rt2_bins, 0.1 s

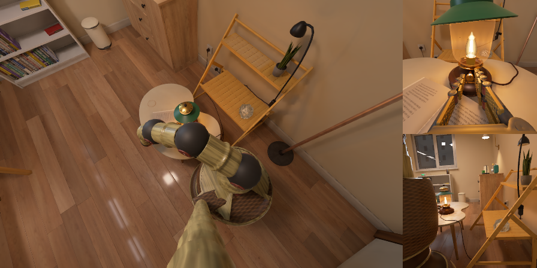R 537 139 162, 23 -93 -29, -96 -26 7, 26. Base. Camera 29 174 1177, 34 -15 -93, -38 -92 1

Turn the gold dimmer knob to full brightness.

0 128 128 128 120 162 137 207 128 128 128
